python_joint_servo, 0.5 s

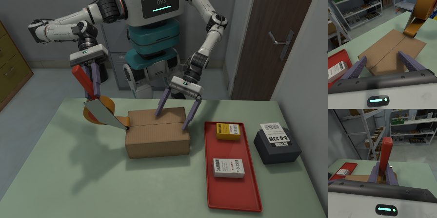R joints 126 99 -116 133 -141 65 -100, 500 -472 294, 84 -30 -45, -44 -86 -26, 22. L joints 73 -6 -81 51 -96 37 -18, 607 -237 121, 32 -73 -61, -92 -40 0, 120. Torso joints 356. Base. Camera 1083 -501 736, -63 31 -71, 50 87 -6
right.servo_j([2.196, 1.720, -2.033, 2.313, -2.469, 1.126, -1.752])
right.gripper.move(0.022)
left.servo_j([1.280, -0.108, -1.411, 0.888, -1.668, 0.640, -0.309])
left.gripper.move(0.120)
torso.move(0.356)
base.move(0.000, 0.000, 0.000)

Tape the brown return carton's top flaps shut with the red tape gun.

right.servo_j([2.150, 1.501, -2.052, 2.319, -2.532, 1.255, -1.593])
right.gripper.move(0.000)
left.servo_j([1.321, -0.044, -1.459, 1.037, -1.749, 0.663, -0.135])
left.gripper.move(0.080)
base.move(0.000, 0.000, -0.001)
